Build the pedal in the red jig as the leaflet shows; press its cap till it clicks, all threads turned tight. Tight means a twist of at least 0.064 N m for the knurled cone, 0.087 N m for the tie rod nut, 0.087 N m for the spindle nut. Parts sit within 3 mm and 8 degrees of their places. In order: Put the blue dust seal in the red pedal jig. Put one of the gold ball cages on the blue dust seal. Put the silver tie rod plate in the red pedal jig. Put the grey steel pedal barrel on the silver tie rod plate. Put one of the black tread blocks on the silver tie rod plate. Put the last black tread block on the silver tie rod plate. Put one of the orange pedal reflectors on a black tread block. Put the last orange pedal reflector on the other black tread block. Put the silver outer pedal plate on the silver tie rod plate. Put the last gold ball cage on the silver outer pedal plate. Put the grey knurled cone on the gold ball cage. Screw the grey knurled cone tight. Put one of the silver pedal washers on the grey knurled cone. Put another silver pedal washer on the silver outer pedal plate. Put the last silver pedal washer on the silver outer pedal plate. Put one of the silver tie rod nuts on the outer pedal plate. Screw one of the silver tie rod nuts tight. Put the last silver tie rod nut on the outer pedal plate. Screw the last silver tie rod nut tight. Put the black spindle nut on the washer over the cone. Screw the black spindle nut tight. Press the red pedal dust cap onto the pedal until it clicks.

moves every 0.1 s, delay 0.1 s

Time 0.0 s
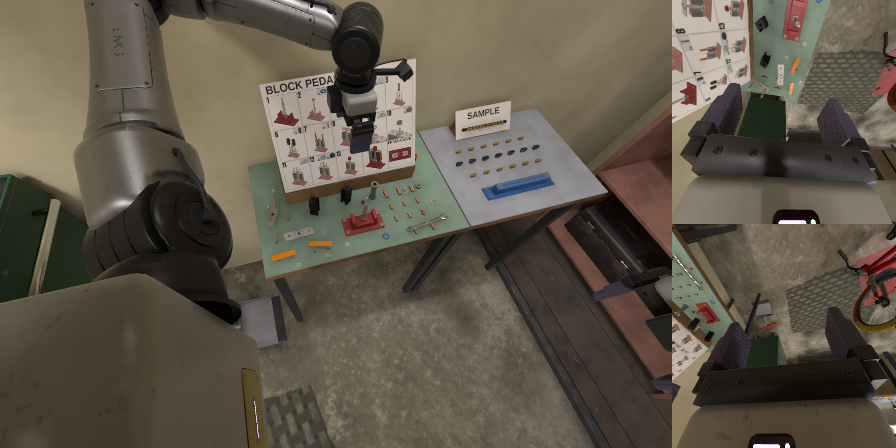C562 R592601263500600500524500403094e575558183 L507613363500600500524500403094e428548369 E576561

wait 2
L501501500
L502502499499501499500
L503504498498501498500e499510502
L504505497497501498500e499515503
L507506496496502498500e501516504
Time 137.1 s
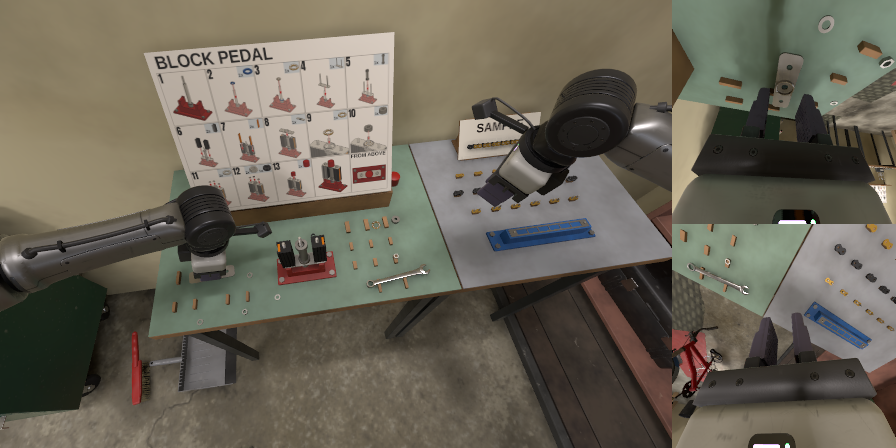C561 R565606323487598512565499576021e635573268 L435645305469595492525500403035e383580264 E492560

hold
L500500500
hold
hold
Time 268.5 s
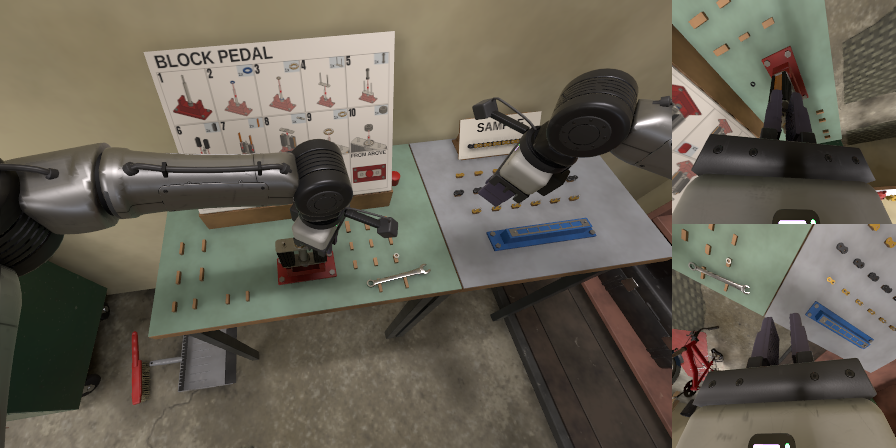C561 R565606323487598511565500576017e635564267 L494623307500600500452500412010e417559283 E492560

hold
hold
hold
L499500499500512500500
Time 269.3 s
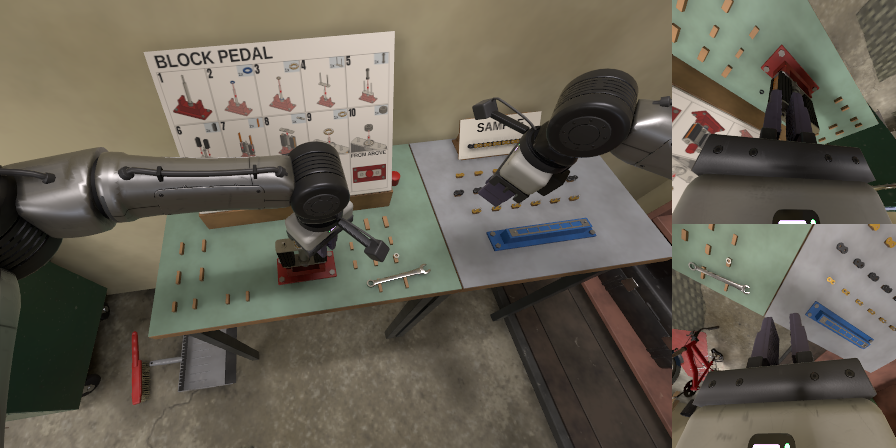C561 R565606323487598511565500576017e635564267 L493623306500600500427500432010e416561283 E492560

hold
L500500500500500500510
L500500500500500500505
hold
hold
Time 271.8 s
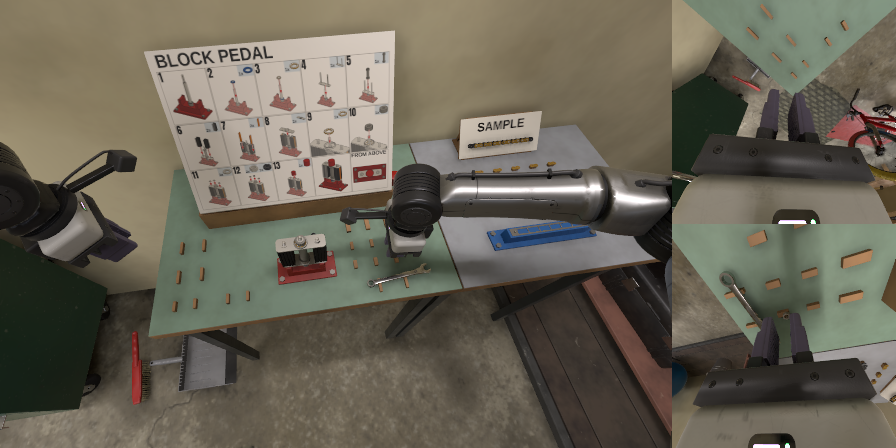C561 R528642313499600500494500600017e606577293 L414606298511599511570500429015e358558229 E492560

R500503500 L477499498501486500500
L489499499
L496499500500498500500
hold
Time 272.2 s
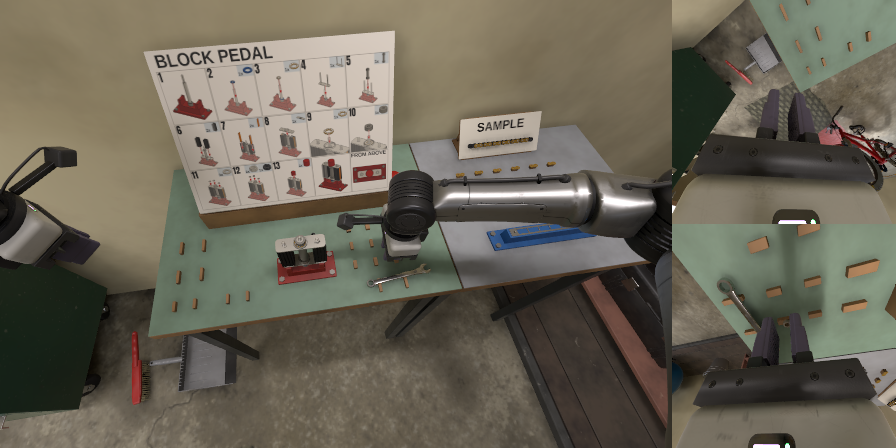C561 R528644313500600500493500600017e605578293 L403606297509598515584500446015e355560221 E492560

hold
hold
R501508501500499500500
R501516501
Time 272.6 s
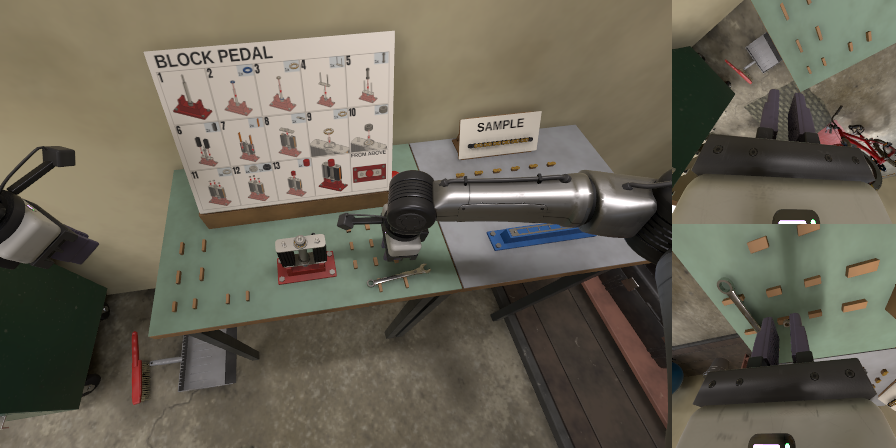C561 R528645313500600500493500600017e605578293 L402606297510598514585500447015e355560221 E492560

R500518500
R500514500
R500508500
hold
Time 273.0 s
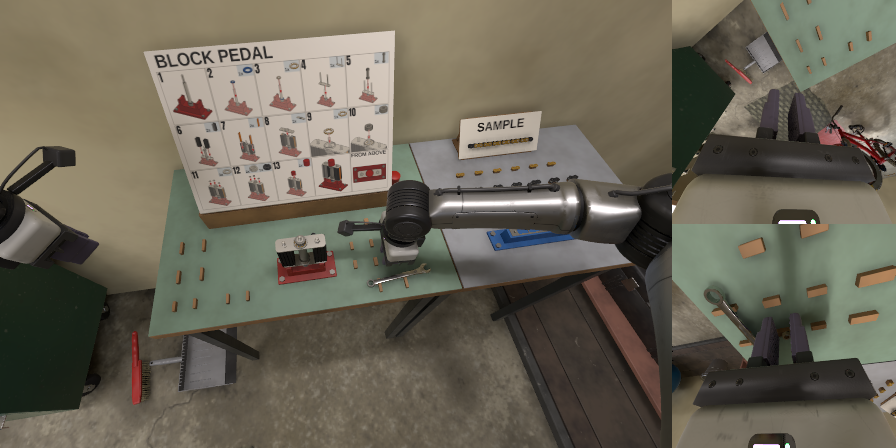C561 R528651313500600500492500600017e604582293 L402606297509599514584500447015e355560221 E492560

hold
R500500500500500500494
hold
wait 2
R500500500500500500497
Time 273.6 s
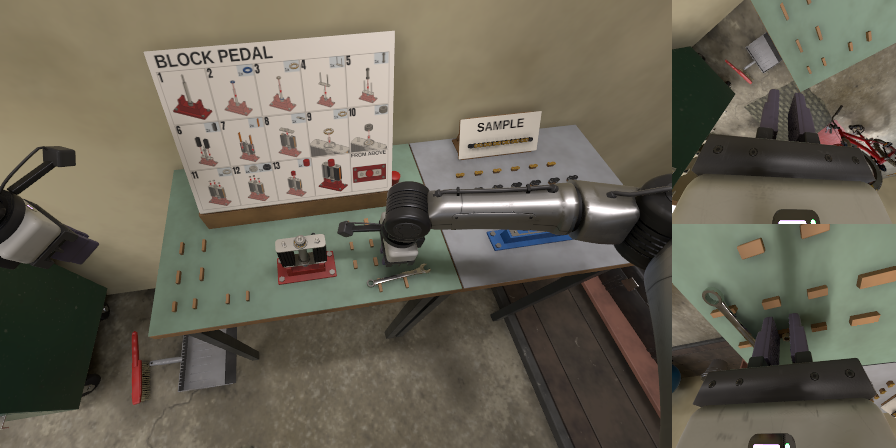C561 R528651313500600500492500600011e604582293 L402606297510598514584500446015e355560221 E492560

hold
R500500500500500500497
hold
hold
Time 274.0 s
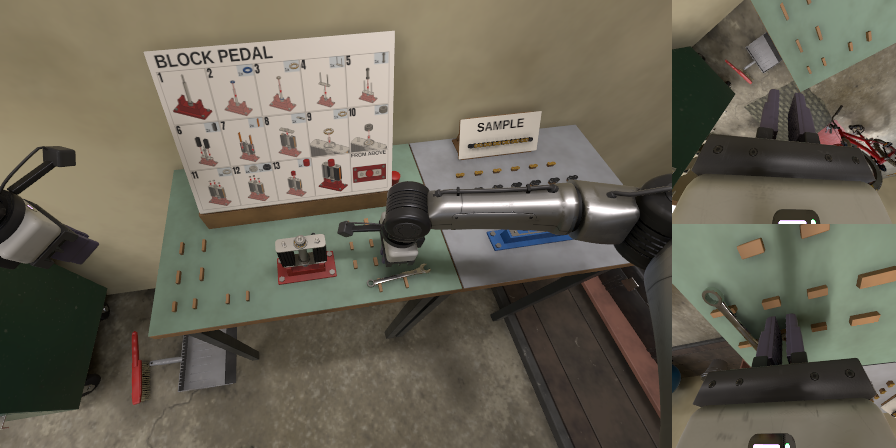C561 R528651313500600500492500600009e604582293 L402606297510598514584500446015e355560221 E492560

hold
R500490500e500490501
R500479500
R499469501500499500500
R497465500500497499500
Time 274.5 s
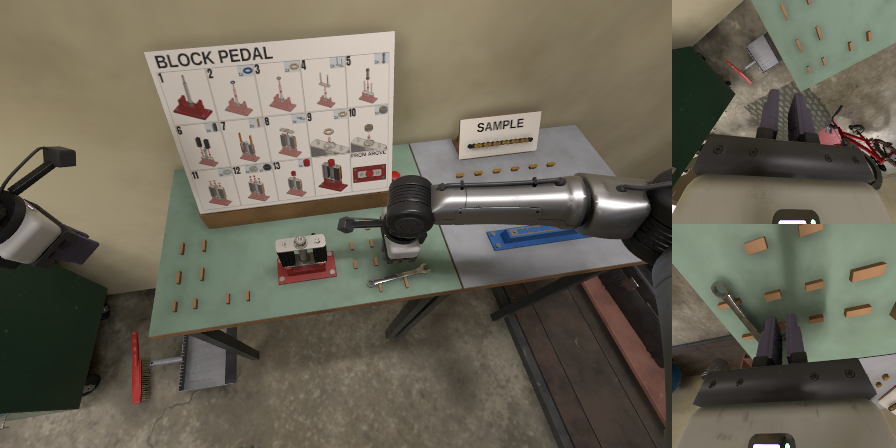C561 R528646313500600500492500600009e604579293 L402606297510598514584500446015e355560221 E492560

R490464498500492500500
R481466496500485500500
R468470493500473500500
R456473490500462500500
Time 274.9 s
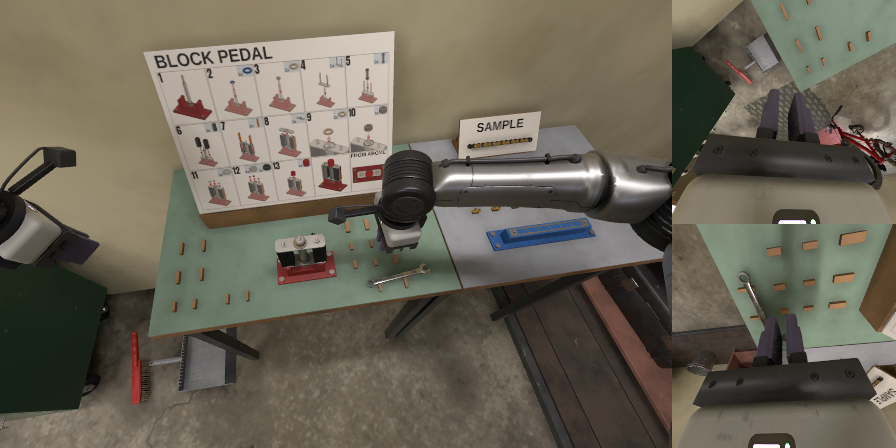C561 R523631312500600500476500597009e602572294 L402606297510598514584500446015e355560221 E492560

R450475489500456500500e456485516
R449476489500455500500e454484514
R449476490500454500500e452487512
R449475491500453500500e451489509
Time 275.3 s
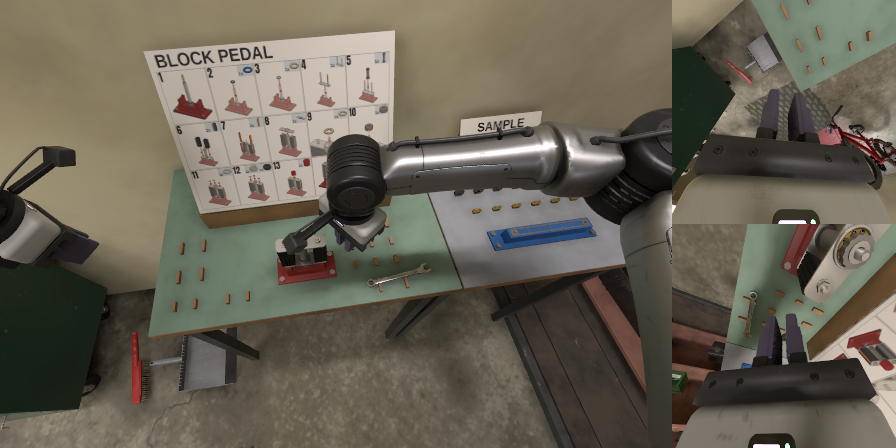C561 R502621308500600500424500564009e585566301 L402606297509599514584500447015e355560221 E492560

R449476491500453500500e451489506
R452479492500455500500e454490503
R461490494500463501500
R472505497500473501500
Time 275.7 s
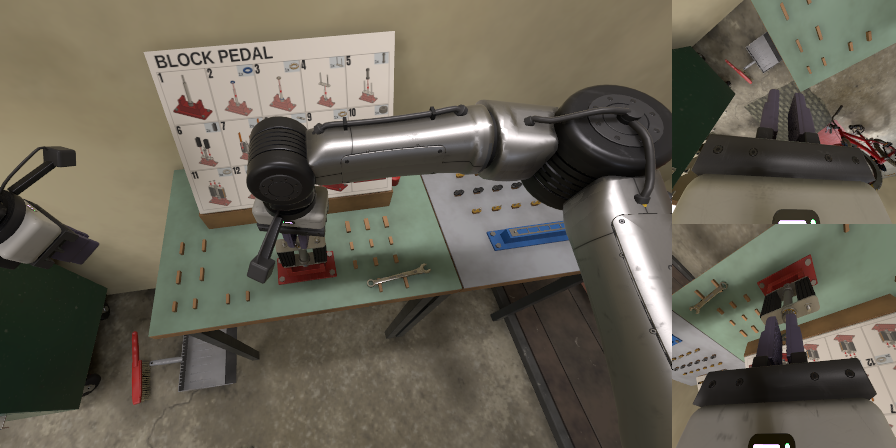C561 R482611305500600500400500504009e565561304 L402606297509599514584500446015e355560221 E492560

R486516498500486500500
R496518499
R501513500
hold
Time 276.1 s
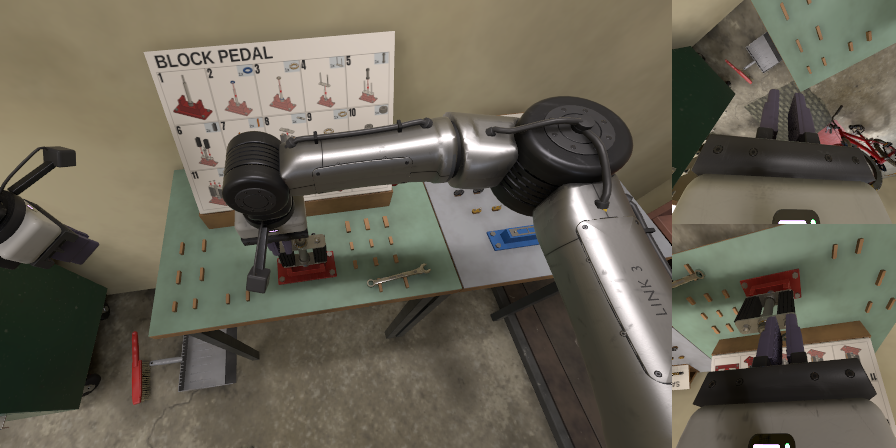C561 R476617304500600500401500486009e557565304 L402606297509599514584500446015e355560221 E492560

hold
hold
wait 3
R498505499500501500500
R497509498500504500500
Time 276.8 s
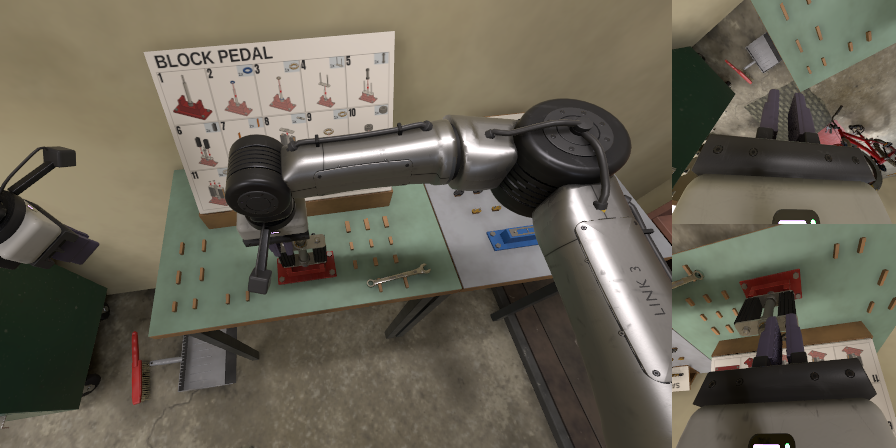C561 R476618304500600500401500487009e558565304 L402606297510598514584500446015e355560221 E492560

R496509498500514500500
R496505499500524500500
R496503501500530500500e498500500
R497503501500530500500e498499500
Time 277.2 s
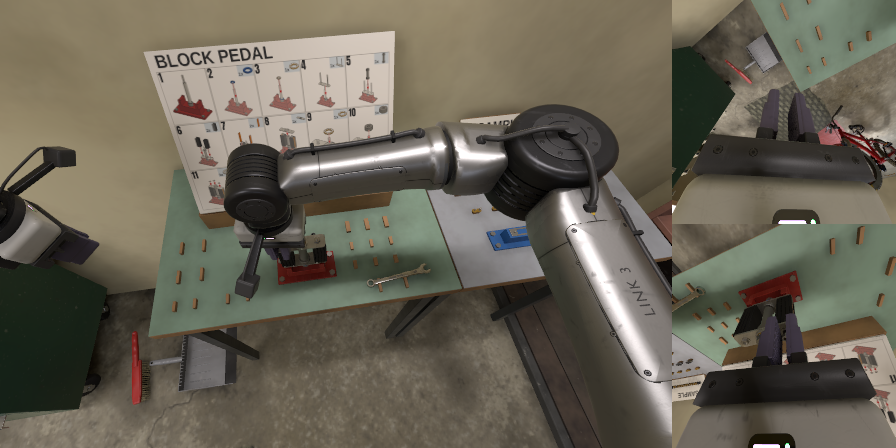C561 R475621303500600500400500505009e556567304 L402606297510599514584500447015e355560221 E492560

R497503501500527500500
R497503501500522500500
R498501501500513501500
R499501500
